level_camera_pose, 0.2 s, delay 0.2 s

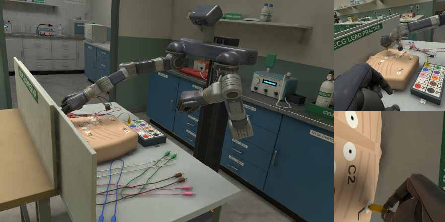R -446 462 1156, -72 67 19, -30 -5 -95, 0, tips 14 39 124, 16 53 126, 7 44 66, -10 40 58, -21 40 53. L 108 332 996, -14 85 51, 97 21 -8, 11, tips 15 -28 124, 15 -65 125, 6 -44 74, -10 -40 66, -21 -39 60. Base. Camera 590, 3 33 94, 100 -10 0
R389615539428567519470495405000t500500500i500500500m500500500r500500500l500500500 L527583499486585551597521492011t500500500i500500500m500500500r500500500l500500500 B500500500

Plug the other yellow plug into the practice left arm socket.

R389619540427567514470487406000t505530486i507468483m500501497r499502498l500501498 Li499500500m500500499r500500499
